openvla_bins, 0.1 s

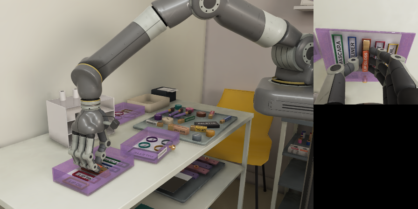R -200 182 920, 0 98 22, -53 19 -82, 14, tips 0 -20 176, 30 17 178, 0 18 178, -30 17 178. Base. Camera 460, 1 -96 -26

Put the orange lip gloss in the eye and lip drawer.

128 128 128 128 128 128 27 128 126 128 128 129 128 128 129 128 128 129 128 128 128 128
